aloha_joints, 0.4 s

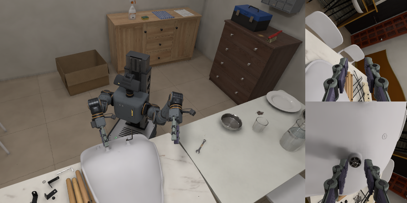R joints 113 -22 30 25 -94 76, 630 123 149, 51 53 -68, 42 53 73, 30. L joints 123 23 42 0 -87 -126, 599 495 343, 93 27 -25, 33 -33 88, 30. Torso joints 164. Camera 1198 553 1091, -71 -22 -67, -35 94 6
[2.144, 0.393, 0.725, -0.006, -1.515, -2.205, 0.29, 1.978, -0.375, 0.522, 0.438, -1.648, 1.331, 0.29, 0.164]

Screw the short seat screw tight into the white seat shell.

[2.144, 0.393, 0.724, -0.006, -1.515, -2.205, 0.29, 1.979, -0.378, 0.520, 0.433, -1.648, 0.324, 0.29, 0.164]
